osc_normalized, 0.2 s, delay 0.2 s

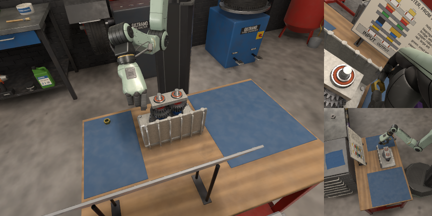R 604 15 174, 0 -2 -100, 87 49 -1, 11, tips 23 35 128, 23 76 130, 8 54 76, -13 51 67. Base. Camera 1082 241 666, -68 -20 -70, -23 97 -6

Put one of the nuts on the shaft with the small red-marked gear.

[-0.046, 0.051, 0.036, 0.003, 0.000, 0.047, 1.00, 0.000, 0.000, 0.000, 0.000, 0.000, 0.000, 0.000, 0.000, 0.000, 0.000, 0.000, 0.000, 0.000, 0.000, 0.000]
